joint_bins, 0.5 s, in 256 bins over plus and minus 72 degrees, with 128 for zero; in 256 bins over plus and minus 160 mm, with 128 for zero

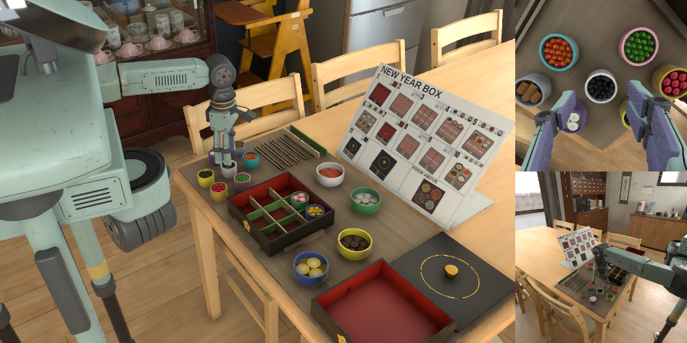R joints -111 107 88 112 74 85 35, 496 363 801, 0 0 -100, -58 -81 0, 61. Torso joints 544. Base. Camera 241 -670 1523, 25 76 -60, 94 -34 -3

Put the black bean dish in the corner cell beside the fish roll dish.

129 124 134 130 134 124 127 130 128 128 128 128
